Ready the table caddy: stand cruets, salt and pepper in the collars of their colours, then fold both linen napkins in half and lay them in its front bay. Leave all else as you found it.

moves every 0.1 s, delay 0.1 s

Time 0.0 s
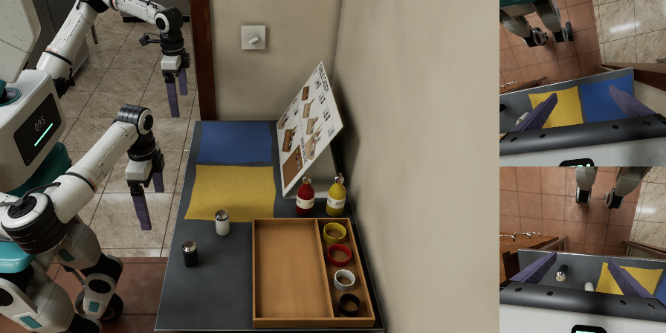C539 R432693447500600500507500600128e402635379 L439672543500600500506500600128e377599585

hold
L498499506502499499500
L496497515504497497500
L491493531508494494500
L485489549513491491500
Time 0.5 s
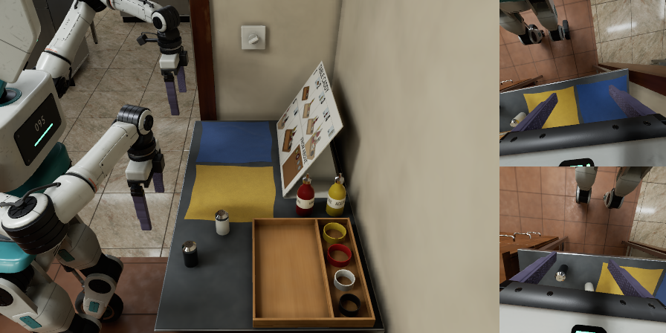C539 R432693447500600500507500600128e402635379 L437670551505600507501493600128e371598588

L480484559518490489500
L478479562521489490500
L477472562523489490500
L476467561525491491500
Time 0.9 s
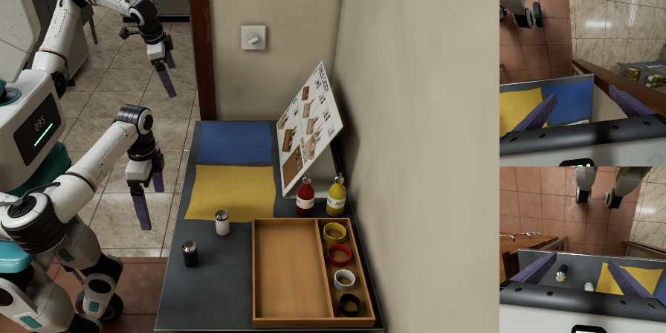C539 R432693447500600500507500600128e402635379 L428661577518591537483466592128e354599594

L477462560525493492500
L480458558524495492500
L482454555524497492500e465501501
L481452552523500493500e458498495
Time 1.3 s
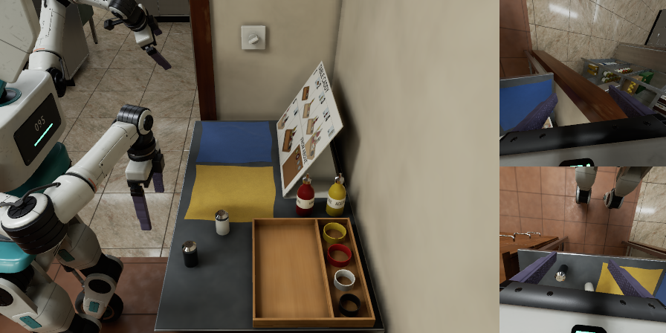C539 R432693447500600500507500600128e402635379 L419643602525569568470439573128e338600596

L480448548521502492500e454504496
L481445544519504491500e454515500
L485442539519507488500e457528506
L490438534519511485500e460540510
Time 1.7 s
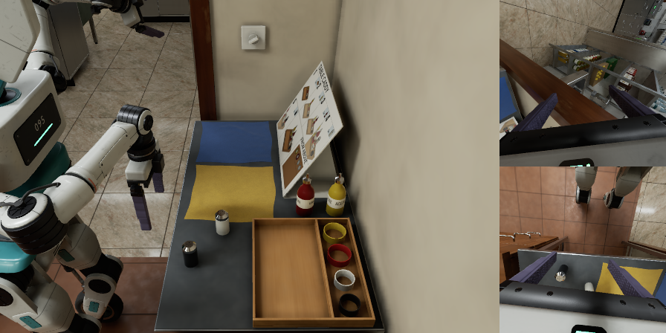C539 R432693447500600500507500600128e402635379 L411620622539543582464425556128e318607597

L494437525519515482500e462546509
L497437515518518479500e464550506
L498439503519519477500e471550503
L498443493519519477500
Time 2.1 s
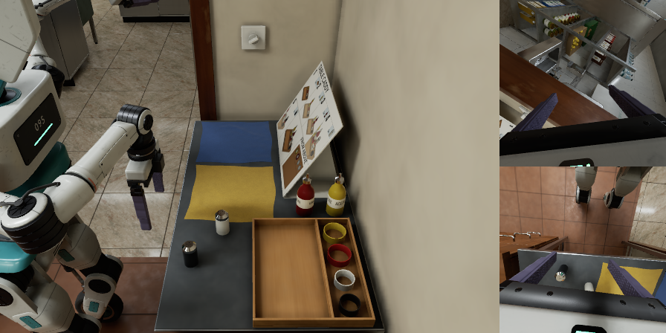C539 R432693447500600500507500600128e402635379 L409593629567504574454424546128e303628600

L499450483519520477500
L500456475520521478500
L502464466521522481500
L504474458522523483500
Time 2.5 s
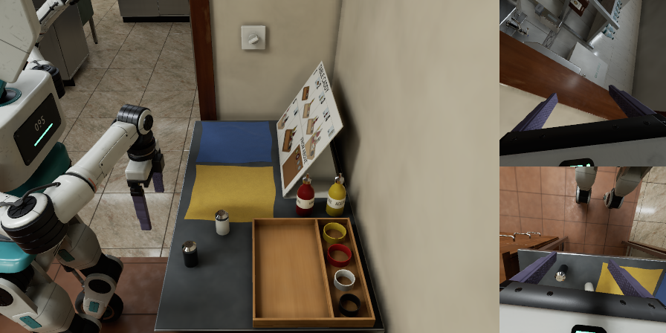C539 R432693447500600500507500600128e402635379 L410573618581462545444428540128e300648601

L506485453524523486500
L508497450526522488500
L507508448528521490500
L507518447529520491500
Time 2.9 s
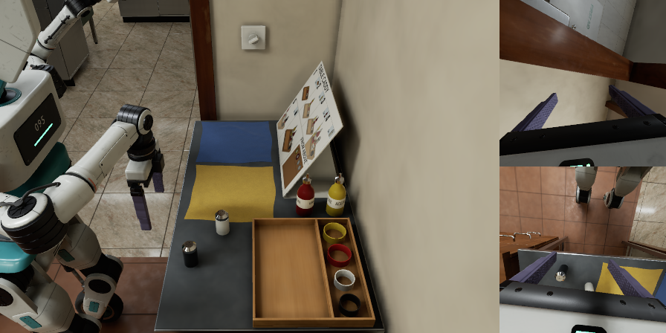C539 R432693447500600500507500600128e402635379 L413571597578438497441425530128e303662601

L506524447529519490500
L506527447530518489500
L508529446530517489500
L510530446530517489500
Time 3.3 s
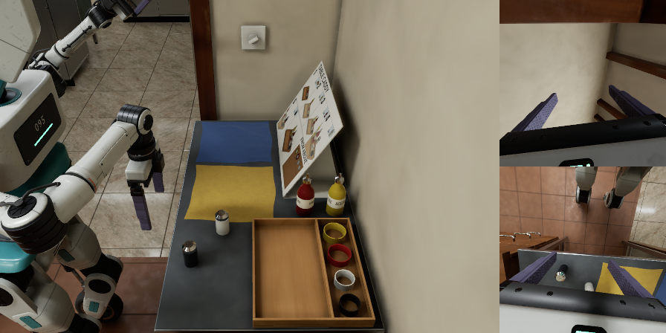C539 R432693447500600500507500600128e402635379 L416583573561439450434425512128e313667605

L511530446531515489500
L513531447532514489500
L513531449532512490500
L514531452533510491500
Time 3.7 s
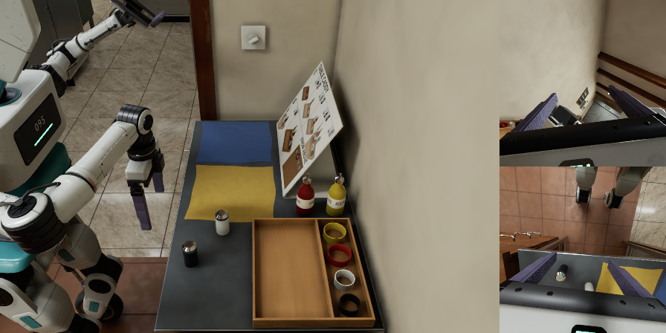C539 R432693447500600500507500600128e402635379 L421596550538464415423437493128e330657612

L514531456534507492500
L515532460534505493500
L518532465534503494500
L521532468535501496500
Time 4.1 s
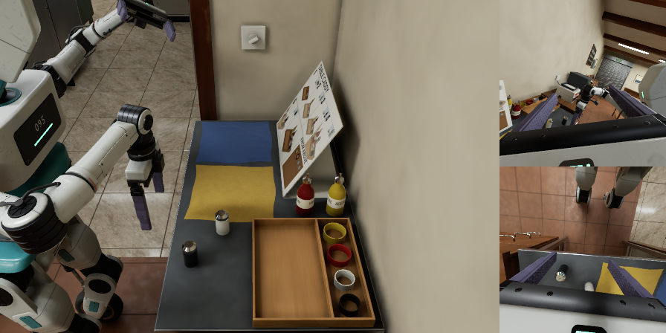C539 R432693447500600500507500600128e402635379 L428610532528509404415455471128e350646613

L523531472536499498500
L523530477536498499500e546469485
L521529482534496500500
L518526486533494500500
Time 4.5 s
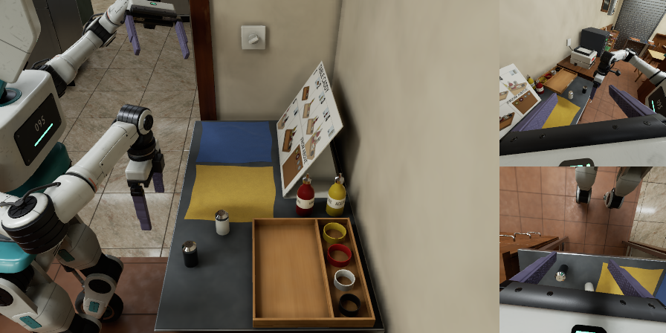C539 R432693447500600500507500600128e402635379 L438624522530556423416478451128e370633607

L514520490527494499500
L509513494518495499500
L505507498510497500500
hold
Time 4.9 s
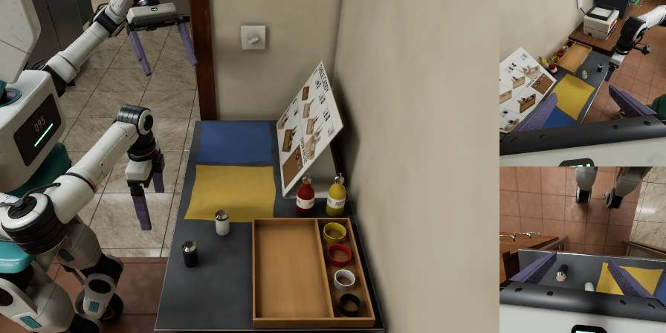C539 R432693447500600500507500600128e402635379 L442630518535576446419495441128e379624600

hold
hold
hold
B505500501
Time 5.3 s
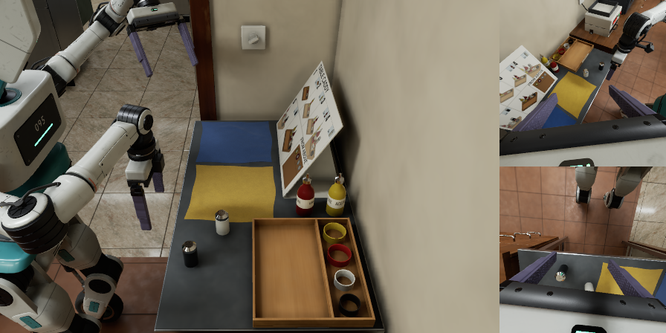C539 R432693447500600500507500600128e402635379 L443630519535577446420495441128e379624600

B516500503
B531500507
L503502500500500500500 B545500509
B553501511
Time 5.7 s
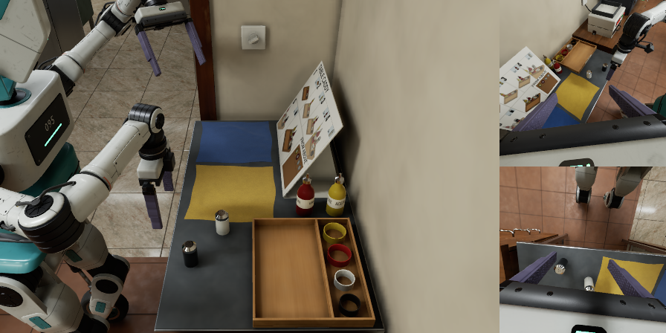C539 R445693448500600500505500600128e416635380 L454630520536576447421496439128e389624600

B555501511
B551500511
B542500509
B529500506
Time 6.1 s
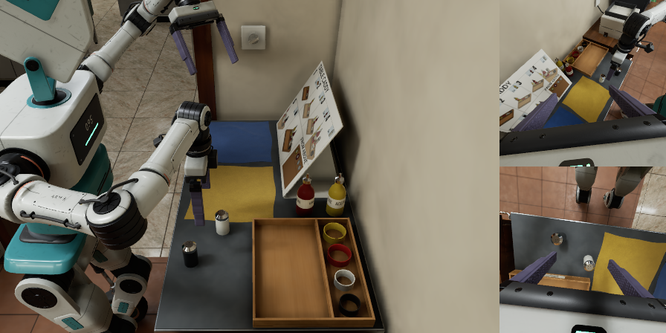C539 R469693451500600500502500600128e442635382 L475630523538577448423495437128e407624601

B514500503
hold
hold
hold
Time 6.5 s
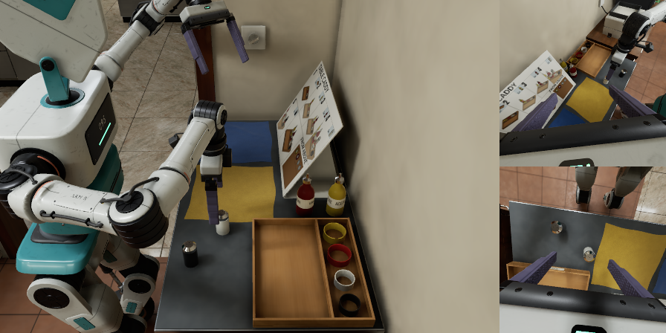C539 R472693452500600500501500600128e446635382 L478630523538576448423495437128e410624601

hold
hold
hold
R503499501502504499460
